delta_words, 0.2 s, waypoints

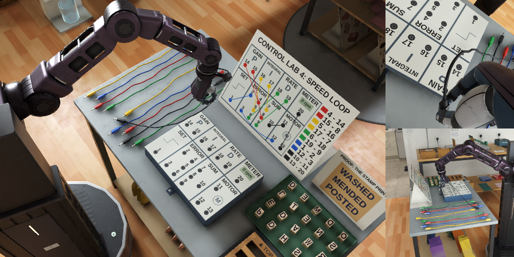R 68 1030 762, 46 87 18, -75 49 -45, 1, tips 13 30 104, 14 49 105, 6 38 53, -9 37 47, -19 35 43. Base. Camera 1170, 1 85 53, 100 -1 0

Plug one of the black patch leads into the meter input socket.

R right 16 down 1 near 38 tipnear 8 ccw 7 tipright 2 close 1t501514495i502487495m500500500r500500500l501499501 B500500500
